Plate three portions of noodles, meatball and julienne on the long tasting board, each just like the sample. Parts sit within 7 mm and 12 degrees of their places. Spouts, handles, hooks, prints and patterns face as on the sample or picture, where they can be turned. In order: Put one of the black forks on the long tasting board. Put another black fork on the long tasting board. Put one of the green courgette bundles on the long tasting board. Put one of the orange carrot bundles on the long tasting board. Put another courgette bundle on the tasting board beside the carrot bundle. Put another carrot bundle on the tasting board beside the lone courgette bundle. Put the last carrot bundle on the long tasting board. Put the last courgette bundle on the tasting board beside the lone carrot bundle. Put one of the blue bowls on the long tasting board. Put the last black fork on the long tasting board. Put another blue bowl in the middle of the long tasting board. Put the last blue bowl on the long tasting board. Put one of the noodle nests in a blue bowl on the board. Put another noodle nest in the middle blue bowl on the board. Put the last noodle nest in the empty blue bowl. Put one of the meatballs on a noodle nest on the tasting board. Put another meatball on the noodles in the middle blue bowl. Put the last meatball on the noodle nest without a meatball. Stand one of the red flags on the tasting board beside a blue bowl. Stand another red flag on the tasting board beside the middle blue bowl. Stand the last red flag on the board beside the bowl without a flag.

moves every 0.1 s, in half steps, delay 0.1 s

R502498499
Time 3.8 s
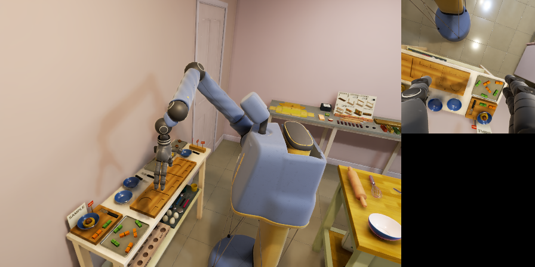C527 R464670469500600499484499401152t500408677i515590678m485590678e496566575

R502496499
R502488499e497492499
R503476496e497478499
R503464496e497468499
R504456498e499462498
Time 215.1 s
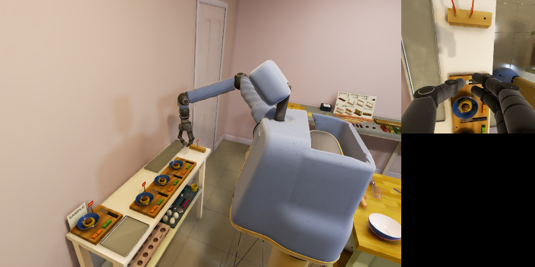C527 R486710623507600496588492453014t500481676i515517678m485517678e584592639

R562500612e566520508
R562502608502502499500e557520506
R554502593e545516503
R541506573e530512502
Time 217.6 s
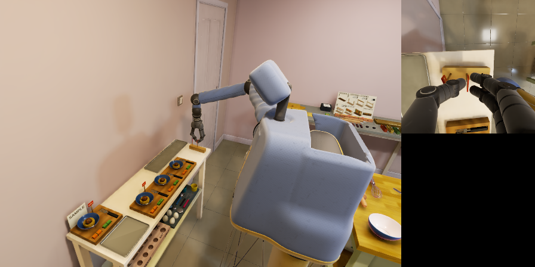C527 R504722656507600496587492452005t500485676i515512678m485513678e599600640

Rt500504500i500495500m500496500
Rt500499500i500501500m500495500
Rt500505498i500497499m500497499
Rt500511495i500492496m500493496
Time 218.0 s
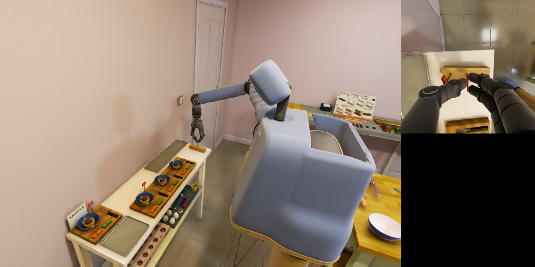C527 R504722656507600496587492452001t500486677i515509678m485510678e599600640

Rt500516492i500488494m500491495
Rt500514494
Rt500514494m500490496
hold
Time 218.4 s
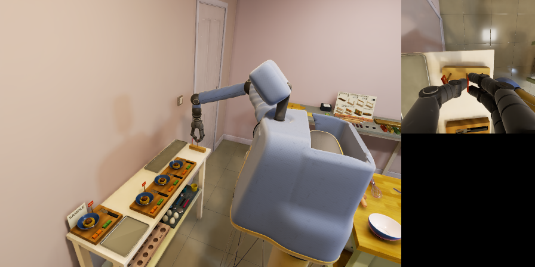C527 R504722656507600496587492452000t500489676i515508677m485509677e599600640

hold
R501476497
R499454494
R485436472500498500500e492476498
R468430444
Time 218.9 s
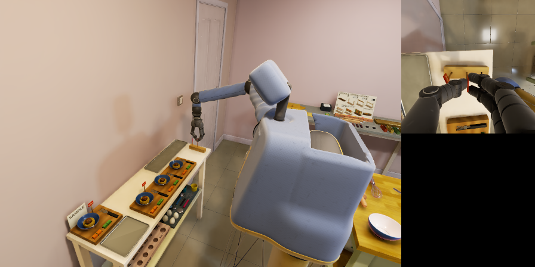C527 R504717655506600496587493452000t500489676i515508677m485510678e600598640

R450444415501498497500
R437466395499496498500e431474494
R430482386e423474491
R432488385500496500500e420482490
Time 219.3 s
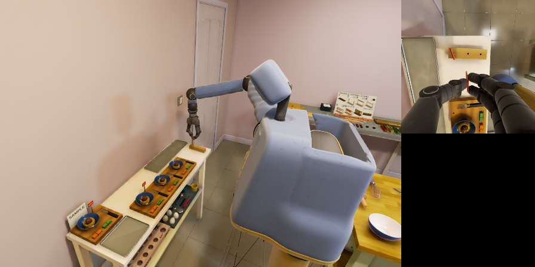C527 R492707637507600497588492454000t500489676i515508677m485510678e588591639

R433492384e416484488
R432494382498498501500e412484484
R432496382497496499500e408488481
R431498383e404490477
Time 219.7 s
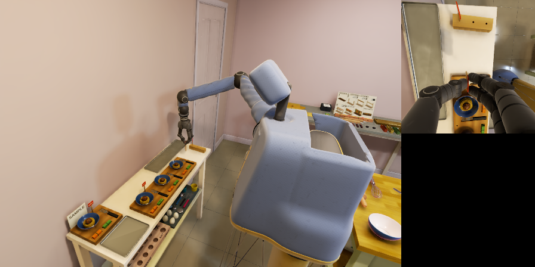C527 R477706613507600497589492456000t500489676i515508677m485510678e569587635

R431498383498496501500e404490472
R432500385e403492468
R431500383498496501500e402496464
R432504385e399500459
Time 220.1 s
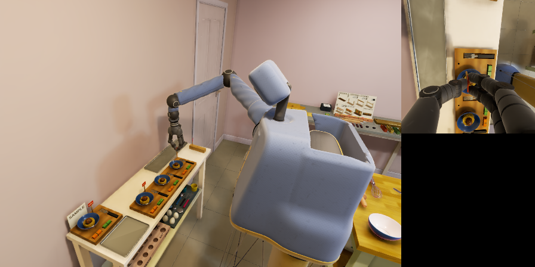C527 R462706589508600497590492458000t500489676i515508677m485510678e546584628

R433508386498498501500e398504453
R434512390499496503500
R447520406
R460526429
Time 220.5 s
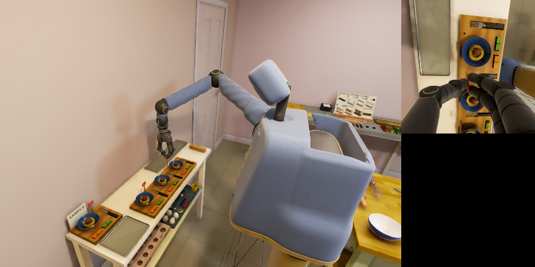C527 R447709565508600497592492461000t500489676i515508677m485510678e526585618

R478528459
R493524483
R501516497
R502506499500500500500
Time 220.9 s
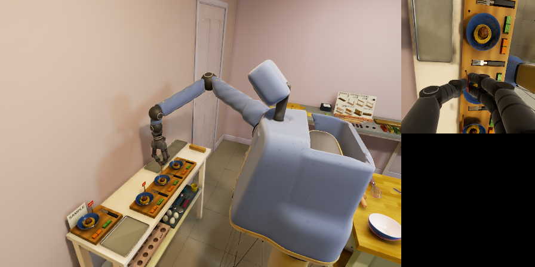C527 R443715558507600497592492461000t500489676i515508677m485510678e520589615

R501502497
hold
hold
hold
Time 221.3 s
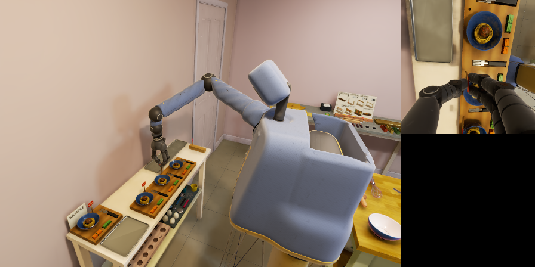C527 R443716558508600497592492461000t500489676i515508677m485510678e520589615

hold
hold
R503498496499500503500
R503500496497500504500
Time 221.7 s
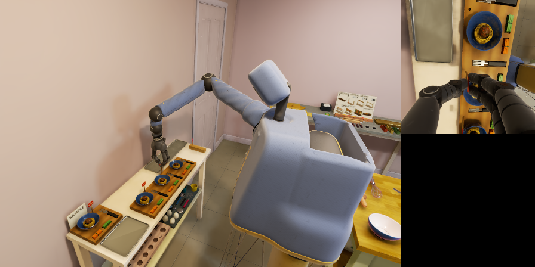C527 R443716558507600497592492461000t500489676i515508677m485510678e521589615

R501502497
R501502497498500501500
R501504497e500502500
R501506497
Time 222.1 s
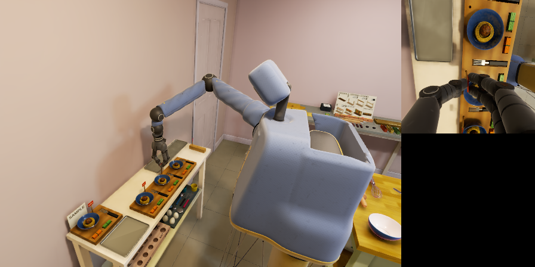C527 R443717558506600495592493461000t500489676i515508677m485510678e521590616

R501508497
R501508497
R502508499
R502508499
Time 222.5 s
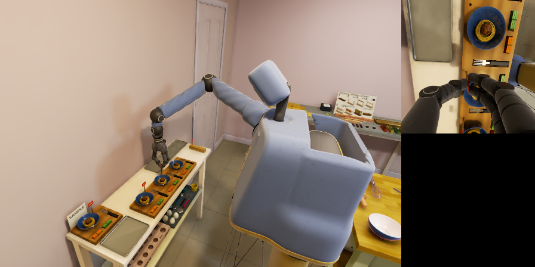C527 R443719558506600495592493461000t500489676i515508677m485510678e521591616

R503508496
R503506496
R501506497
R501506497
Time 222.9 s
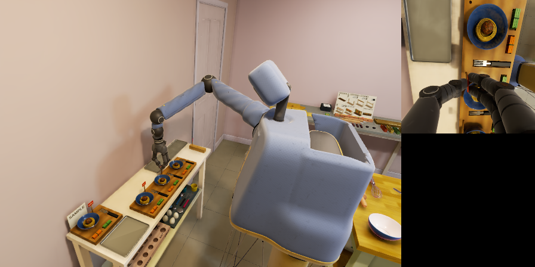C527 R443722558506600495592493461000t500489676i515508677m485510678e521592616

R501508497
hold
R501496497
hold
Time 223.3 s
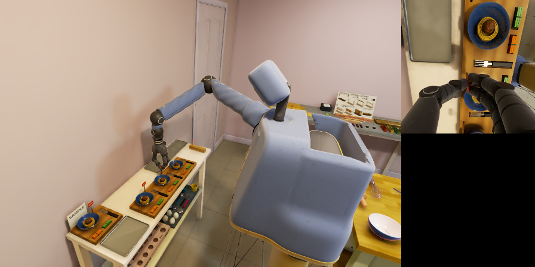C527 R443723558506600495592493461000t500489676i515508677m485510678e520593616

R503498496
hold
hold
hold
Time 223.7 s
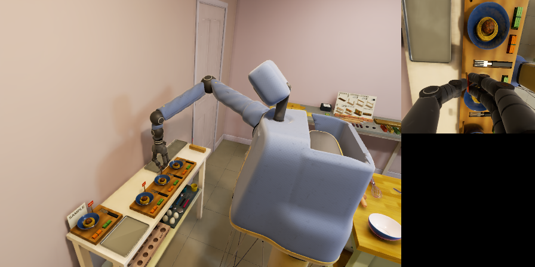C527 R443723558506600495592493461000t500488676i515509677m485510678e520593616

Rt500510495i500491496m500491496
Rt500504499i500496499m500497499
Rt500499500i500501500m500501500
Rt500498500i500502500m500502500
Rt500497500i500503500m500503500
Rt500496500i500504500m500504500
Rt500495500i500506500m500505500
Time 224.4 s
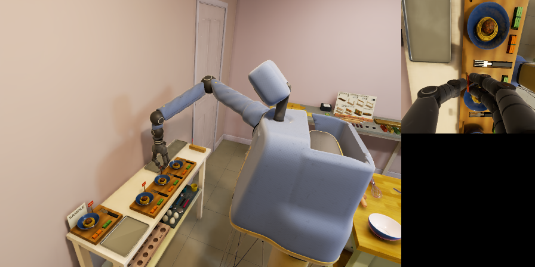C527 R443723558506600495592493461005t500485676i515512678m485513678e520593616

Rt500497500
hold
Rt500499500
Rm500501500
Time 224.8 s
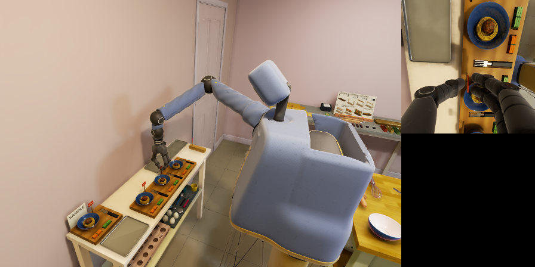C527 R443723558506600495592493461012t500482676i515516678m485517678e520593616

hold
hold
R502478499
R506460506500498500500
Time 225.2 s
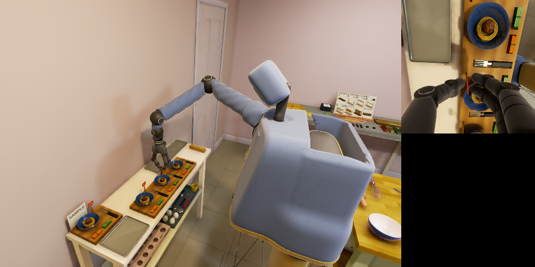C527 R443721558506600495592493461013t500481676i515517678m485517678e521592616

R518448534501496502500
R534448568500494500500
R549460596500492500500e578482540
R554474610500492500500e585484541
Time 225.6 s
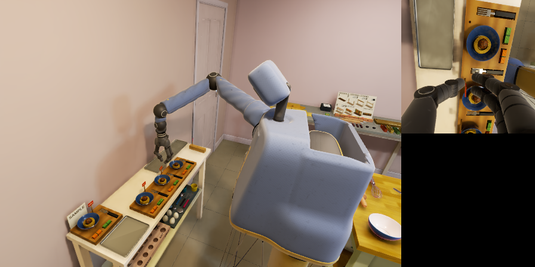C527 R449712571505600496593493465013t500481676i515517678m485517678e534587623

R556484613502490499500
R556488613502490499500
R555492611502490499500
R556494613502490499500e576506528
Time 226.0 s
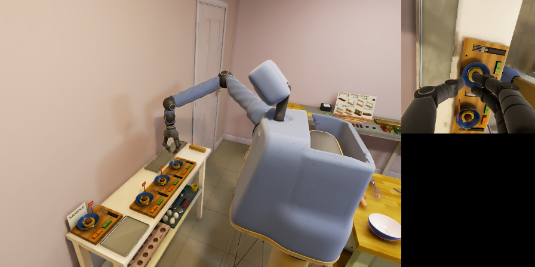C527 R461710596506600496596493472013t500481676i515517678m485517678e553587631

R556496613504490498500e571502523
R556496613504490498500e568508521
R556498613502492499500e567512519
R557498615502492499500e563514516
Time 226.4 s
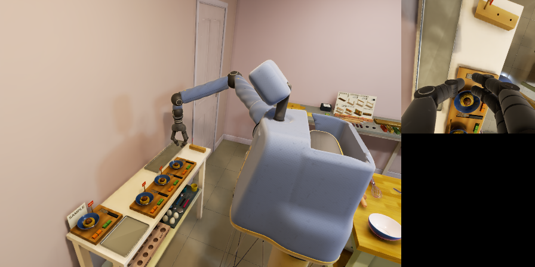C527 R473710621507600497597493479013t500481676i515517678m485517678e569588636

R557498615502490499500e557512513
R556498613504490498500e553510510
R554498610504490500500e548512509
R553502603504492500500e538514507
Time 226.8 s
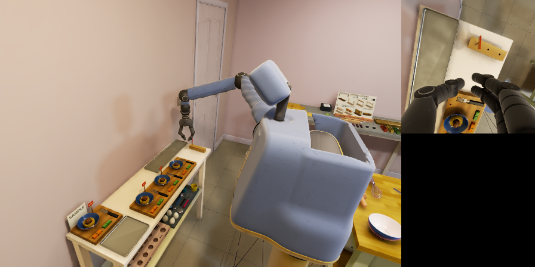C527 R486710646507600498599493486013t500481676i515517678m485517678e582590638

R544504590502492499500e525512505
R534508568502494499500e515510503
R521510539
R510512515
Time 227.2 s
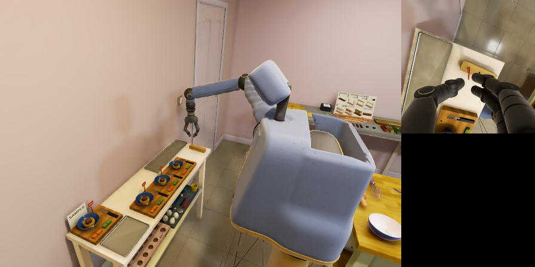C527 R493712661507600498599493490013t500481676i515517678m485517678e587592639

R504510503
R499504498
R498500496
hold
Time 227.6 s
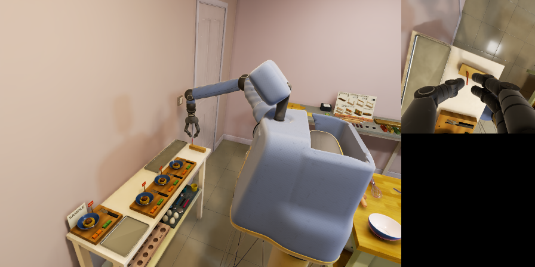C527 R493715662508600499599492490013t500481676i515517678m485517678e587593639

hold
R503496496
R503496496500498500500
hold
hold
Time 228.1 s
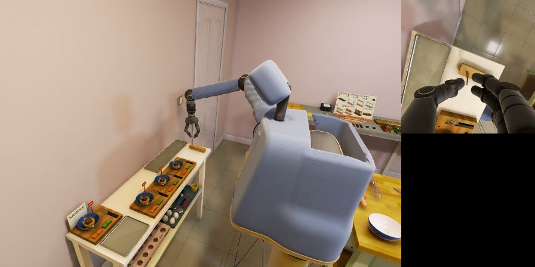C527 R493715662508600499599492491013t500481676i515517678m485517678e587593639

R503508496500502500500
R504520495502504499500
R504526495502504499500
R503524496
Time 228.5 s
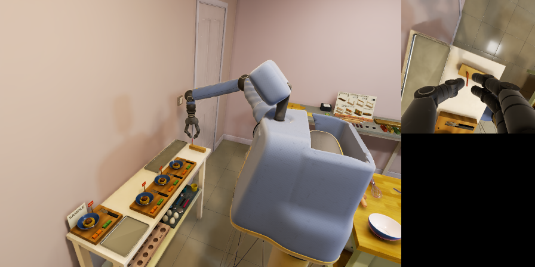C527 R494718662508600499599492489013t500481676i515517678m485517678e586594639

R503518496
R503514496
hold
R501500497
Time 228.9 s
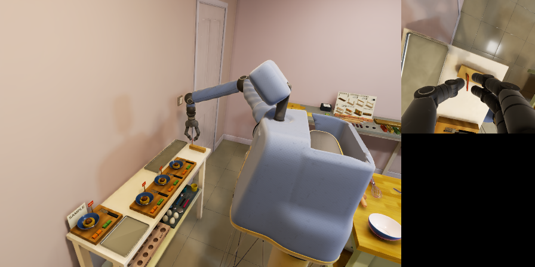C527 R494722661508600499599492488013t500481676i515517678m485517678e585596639

hold
Rt500504500i500496500m500496500
hold
Rt500504500m500496500
Rt500504500i500496500m500496500
